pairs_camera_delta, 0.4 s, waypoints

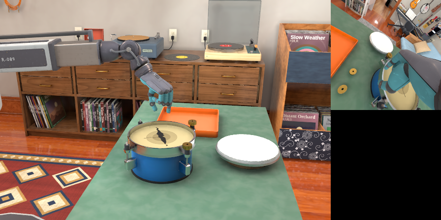R -13 -5 1238, -1 93 36, 92 15 -36, 18, tips 15 22 122, 15 73 123, 7 37 87, -8 31 78, -18 32 70. Base. Camera 592, 0 -94 -35

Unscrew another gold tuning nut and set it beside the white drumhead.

position x=+36 y=+1 z=-113 rotation rx=-0.5 ry=+29.2 rz=+11.4 grip=+1 thumb thumb_x=+0 thumb_y=+0 thumb_z=+0 index index_x=+0 index_y=+0 index_z=+0 middle middle_x=+0 middle_y=+0 middle_z=+0 ring ring_x=+0 ring_y=+0 ring_z=-1 little little_x=+1 little_y=+0 little_z=+0 | base forward=+0 left=+0 turn_left=+0.0
